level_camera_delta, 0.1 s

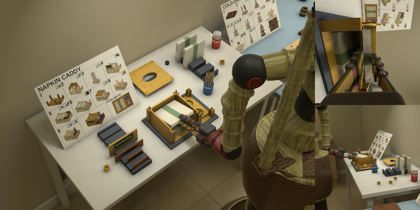R 117 1353 1106, -62 26 74, -17 -97 20, 16. Base. Camera 1447, 0 75 66, 100 0 0

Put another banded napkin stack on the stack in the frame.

R501520501499500499484 B500500500
